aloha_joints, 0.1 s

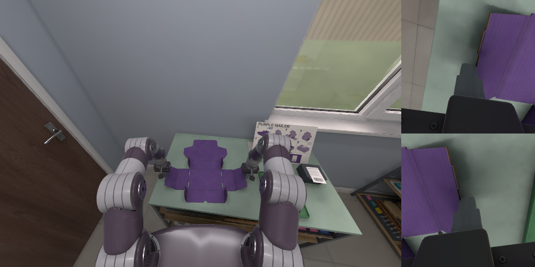R joints 16 54 23 79 -1 23 -13, 478 -313 59, 1 -1 -100, -3 -100 1, 0. L joints 5 48 38 66 -2 28 -6, 496 233 59, 0 1 -100, -3 -100 -1, 0. Torso joints 762. Base. Camera 25 -1 883, 73 -1 -69, -1 -100 0
[0.096, 0.840, 0.668, 1.148, -0.028, 0.481, -0.097, 0.00, 0.285, 0.951, 0.405, 1.372, -0.021, 0.401, -0.232, 0.00, 0.762, 0.000, 0.000, 0.000]

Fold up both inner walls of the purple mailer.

[0.064, 0.814, 0.668, 1.167, -0.007, 0.491, -0.078, 0.00, 0.253, 0.921, 0.408, 1.397, -0.001, 0.410, -0.218, 0.00, 0.761, 0.000, 0.000, 0.000]
